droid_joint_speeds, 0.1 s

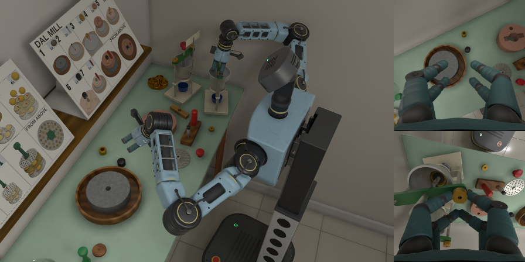R joints 132 72 -114 118 -75 90 116, 424 -282 258, 14 6 -99, -33 95 1, 20, tips 19 -17 130, 19 19 130, -19 4 126, -19 -6 127. L joints 112 81 -88 128 -94 81 -59, 467 282 300, 55 -7 -83, -27 -96 -10, 39, tips 18 27 131, 19 -28 131, -19 -27 131, -19 27 131. Torso joints 732. Base. Camera -149 1011 1386, 31 -61 -73, -87 -49 4

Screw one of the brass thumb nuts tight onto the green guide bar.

[0.24, -0.13, -0.29, -0.02, -0.03, 0.10, 1.86, 0.95, 0.000, 0.000, 0.000, 0.000, -0.014, -0.011, 0.000, 0.000, 0.000, 0.000, 0.000, 0.000, 0.00, 0.00, 0.00, 0.00, 0.00, 0.00, 0.00, 0.65, 0.000, 0.000, 0.000, 0.000, 0.000, 0.000, 0.000, 0.000, 0.000, 0.000, 0.000, 0.000, 0.000, 0.000, 0.000, 0.00]
